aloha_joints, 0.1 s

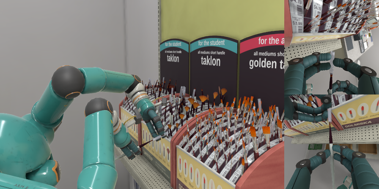R joints 91 34 -39 121 72 -80 162, 394 115 197, 25 70 -67, 54 -68 -50, 3, tips 0 -10 145, 12 9 146, -12 10 146. L joints 158 -13 127 124 -76 -99 38, 488 162 226, 52 -51 -68, 8 -76 64, 3, tips 0 11 129, 12 -9 130, -12 -9 130. Torso joints 449. Camera 564 -833 520, -14 98 -15, 99 14 -2
[2.755, -0.223, 2.224, 2.160, -1.330, -1.721, 0.667, 0.02, 0.000, 0.011, 0.129, 0.012, -0.009, 0.130, -0.012, -0.009, 0.130, 1.590, 0.593, -0.680, 2.116, 1.263, -1.393, 2.834, 0.02, 0.000, -0.010, 0.145, 0.012, 0.009, 0.146, -0.012, 0.010, 0.146, 0.449]

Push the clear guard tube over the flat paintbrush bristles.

[2.761, -0.232, 2.225, 2.176, -1.330, -1.725, 0.661, 0.00, 0.000, 0.002, 0.123, 0.012, -0.001, 0.126, -0.012, -0.001, 0.126, 1.590, 0.593, -0.680, 2.116, 1.263, -1.393, 2.834, 0.00, 0.000, 0.004, 0.137, 0.012, -0.003, 0.140, -0.012, -0.004, 0.140, 0.449]
